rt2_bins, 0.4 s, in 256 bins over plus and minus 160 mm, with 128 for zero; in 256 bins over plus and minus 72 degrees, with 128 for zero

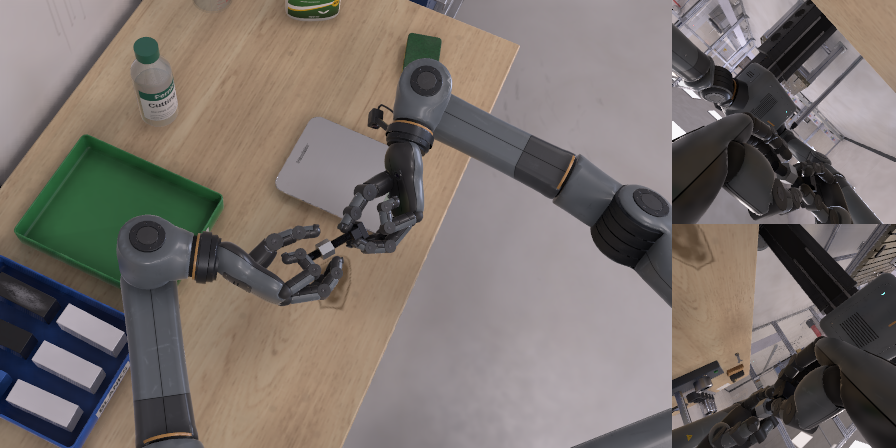R 488 204 266, -34 94 2, -83 -29 -49, 7, tips 17 37 123, 25 61 123, 6 61 123, -14 43 57. L 474 254 268, 22 -97 1, 96 22 19, 35, tips 16 -21 123, 26 -73 125, 6 -73 125, -13 -40 67. Camera 88 456 1223, 39 -22 -89, -35 -93 8

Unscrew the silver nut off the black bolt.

0 125 128 126 104 208 118 254 128 128 128 128 128 128 128 128 128 128 128 128 128 128 128 149 51 120 162 128 128 128 128 128 128 128 128 128 128 128 128
